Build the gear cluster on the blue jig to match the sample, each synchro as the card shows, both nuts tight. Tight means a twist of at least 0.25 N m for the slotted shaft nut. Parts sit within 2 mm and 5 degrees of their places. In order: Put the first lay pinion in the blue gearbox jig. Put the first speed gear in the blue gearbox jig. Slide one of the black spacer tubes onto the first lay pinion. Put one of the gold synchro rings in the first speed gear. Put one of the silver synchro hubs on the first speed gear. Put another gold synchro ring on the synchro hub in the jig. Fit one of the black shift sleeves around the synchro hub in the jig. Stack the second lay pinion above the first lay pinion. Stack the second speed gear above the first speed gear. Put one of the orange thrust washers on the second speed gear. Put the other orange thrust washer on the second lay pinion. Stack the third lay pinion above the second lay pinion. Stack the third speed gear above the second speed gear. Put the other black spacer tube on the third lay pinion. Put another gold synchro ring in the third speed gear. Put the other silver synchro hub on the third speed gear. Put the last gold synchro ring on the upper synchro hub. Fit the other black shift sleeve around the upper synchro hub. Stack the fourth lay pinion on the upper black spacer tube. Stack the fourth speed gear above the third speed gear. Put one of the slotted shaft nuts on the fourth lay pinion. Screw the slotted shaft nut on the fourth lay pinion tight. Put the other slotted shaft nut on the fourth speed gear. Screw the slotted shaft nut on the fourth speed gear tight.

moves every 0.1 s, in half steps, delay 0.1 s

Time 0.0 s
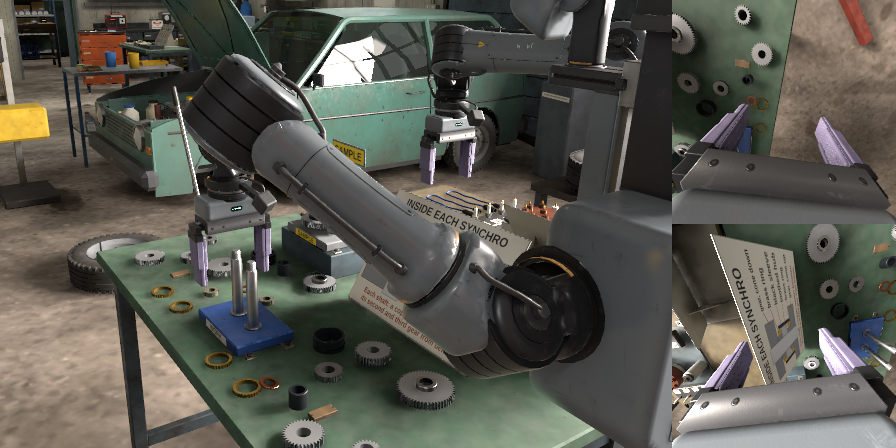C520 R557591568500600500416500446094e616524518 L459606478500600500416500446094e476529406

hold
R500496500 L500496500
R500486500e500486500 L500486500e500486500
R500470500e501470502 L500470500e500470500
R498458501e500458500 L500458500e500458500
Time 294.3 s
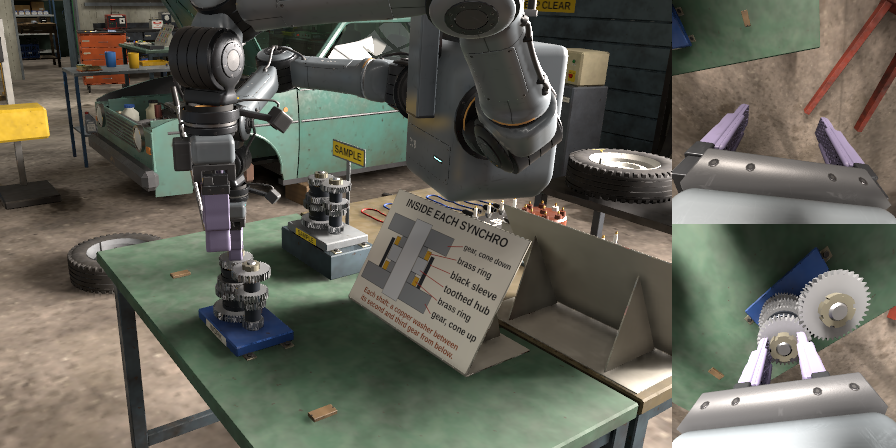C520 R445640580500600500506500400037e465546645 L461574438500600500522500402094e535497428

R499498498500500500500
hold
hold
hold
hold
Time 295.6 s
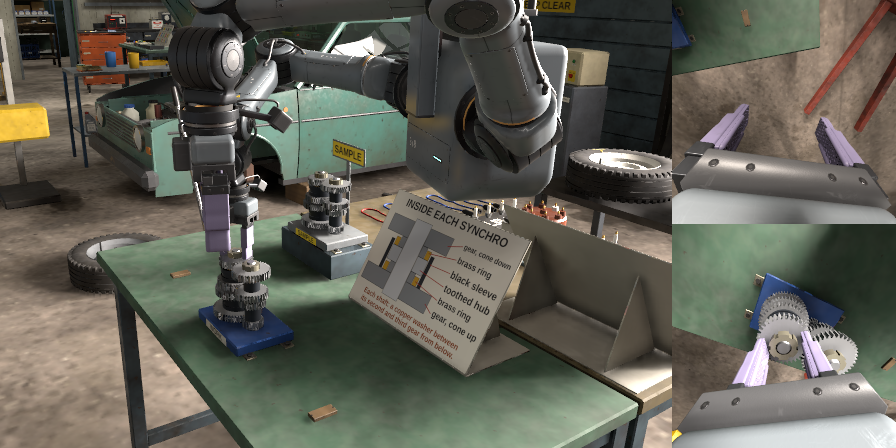C520 R445640579500600500596500470047e465541644 L461574438500600500522500402094e535497428

R500498500500394500500
R500500500500396500500e499482492
R500500500500396500500
R500500500500396500500
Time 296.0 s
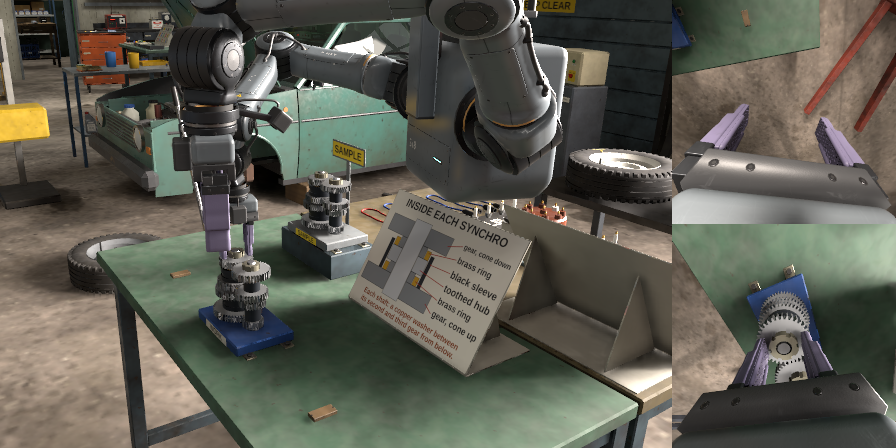C520 R445640579500600500588500548047e464537642 L461574438500600500522500402094e535497428

R500500500500396500500
R500500500500396500500e499482492
R500500500500396500500
R500500500500396500500
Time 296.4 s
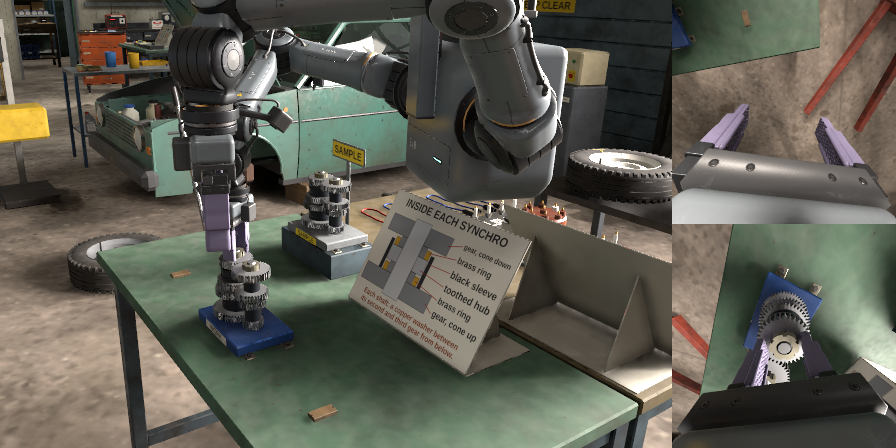C520 R445640579500600500518500598047e464533640 L461574438500600500522500402094e535497428

R500500500500396500500e500500500
R500498500498396501500
R500500500500396500500
R500500500500394500500e500506504
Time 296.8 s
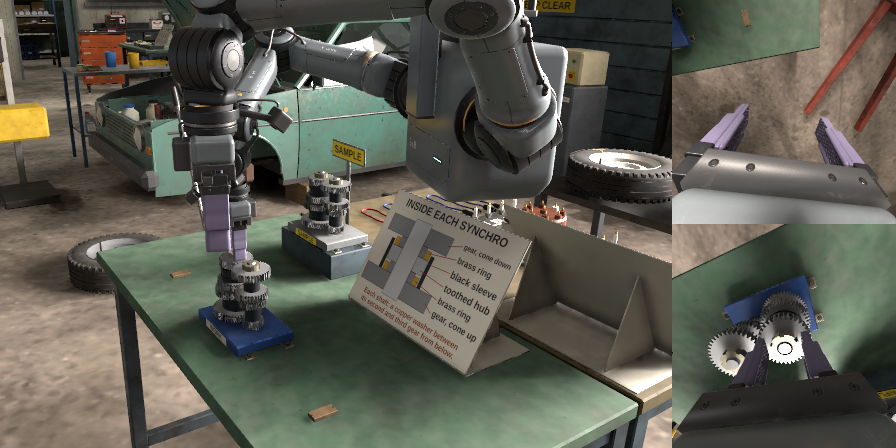C520 R445640580500600500451500587047e464533640 L461574438500600500522500402094e535497428

R499500498500396500500
R501500502500396500500
R500500500500396500500e501502502
R500500500500396500500
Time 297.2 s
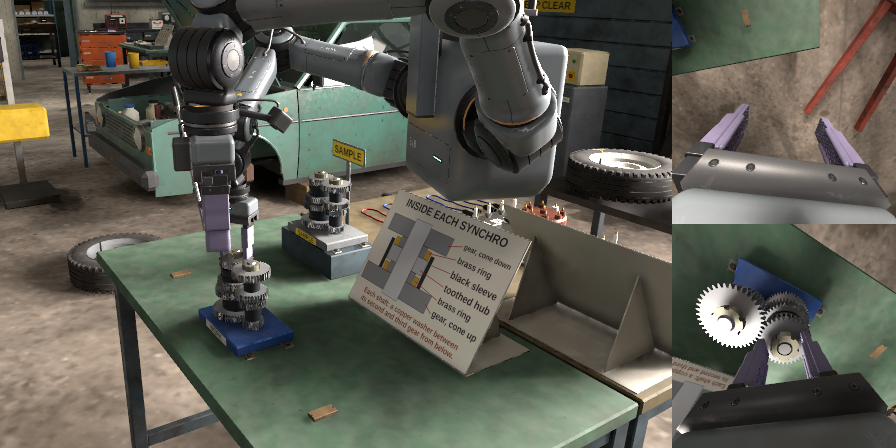C520 R445640579500600500401500515047e464533640 L461574438500600500522500402094e535497428

R500500500500396500500
R500500500500396500500e500502500
R500500500500396500500
R501500502500396500500
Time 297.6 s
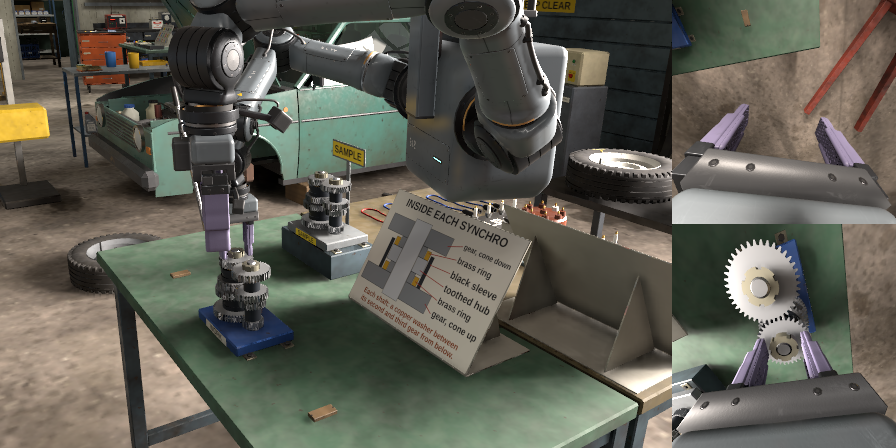C520 R445640579500600500420500441047e464533640 L461574438500600500522500402094e535497428

R498498501500394500500
R499500498500402500500
R500500500500440500500
R500500500500480500500
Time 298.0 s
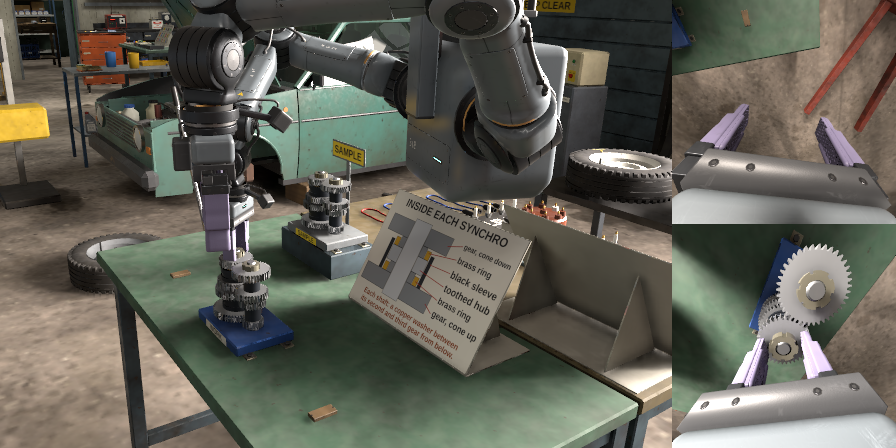C520 R445640579500600500470500404047e464530639 L461574438500600500522500402094e535497428

hold
R500500500500500500460
R500500500500500500460
R500500500500500500460
R500500500500500500460
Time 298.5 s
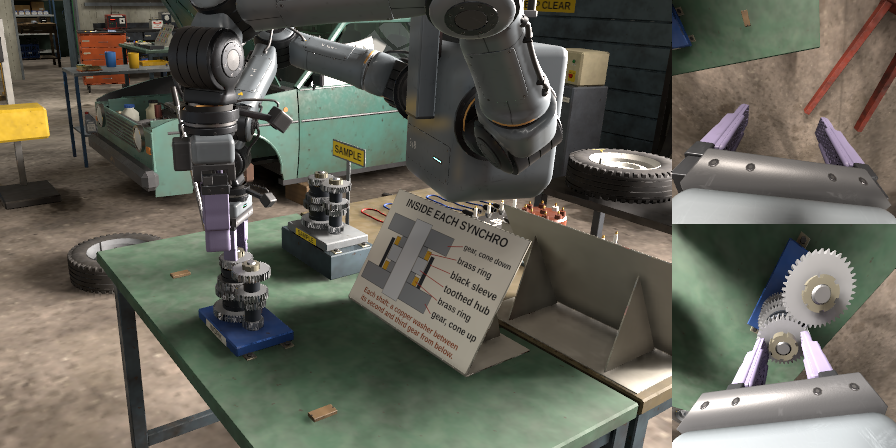C520 R445640579500600500474500403043e464530639 L461574438500600500522500402094e535497428

R499500498500500500490
R499500498500500500490
R499500498500500500490
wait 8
R499500498500544500500
R499500498500588500500
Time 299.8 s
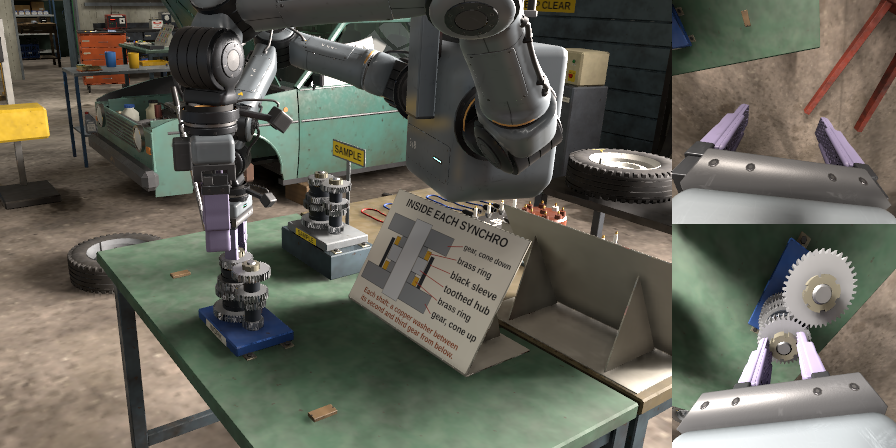C520 R445640580500600500474500403037e464530638 L461574438500600500522500402094e535497428

R499500498500604500500
R499500498500606500500e500514511
R500500500500606500500
R500500500500606500500
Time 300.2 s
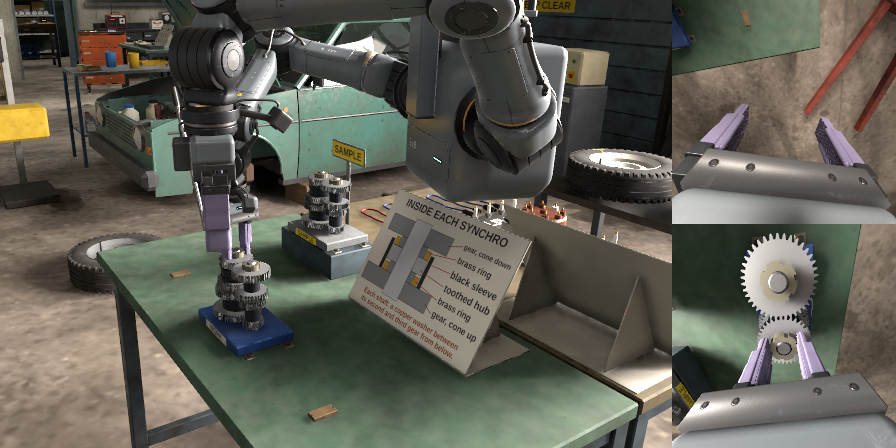C520 R445640580500600500417500445037e464534640 L461574438500600500522500402094e535497428

R500500500500604500500e502516510
R502500499500604500500
R502500499500604500500
R502500499500604500500e501512508
